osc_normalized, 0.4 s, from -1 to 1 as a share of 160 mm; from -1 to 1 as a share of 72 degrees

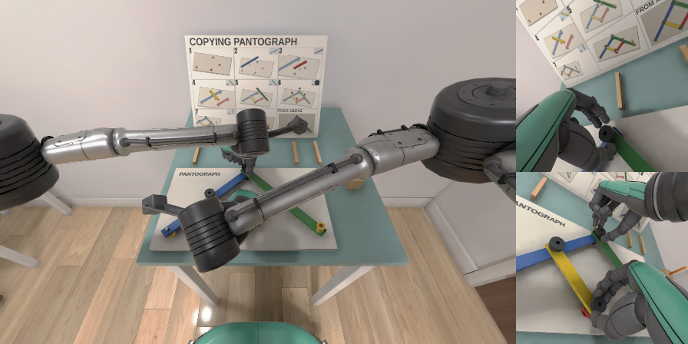R 356 34 57, 0 1 -100, 94 -34 0, 16, tips 15 31 124, 24 63 125, 6 62 124, -11 43 56, -22 42 51. L 525 33 59, 0 0 -100, -93 -36 0, 29, tips 15 -25 124, 24 -69 125, 7 -69 125, -10 -40 66, -21 -39 59. Base. Head 0 40. Camera 155 0 474, 64 0 -76, 0 -100 0

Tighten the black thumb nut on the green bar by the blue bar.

[0.000, 0.000, 0.000, 0.001, 0.000, -0.007, 0.93, -0.019, -0.115, 0.037, 0.007, 0.062, 0.020, 0.005, 0.055, 0.019, 0.000, 0.000, 0.000, 0.000, 0.000, 0.000, -0.006, -0.006, -0.001, -0.007, 0.006, 0.001, 0.56, -0.001, -0.022, 0.000, 0.000, 0.025, 0.000, 0.000, 0.031, 0.000, 0.000, 0.000, 0.000, 0.000, 0.000, 0.000, 0.000, 0.000, 0.000, 0.000, 0.000]
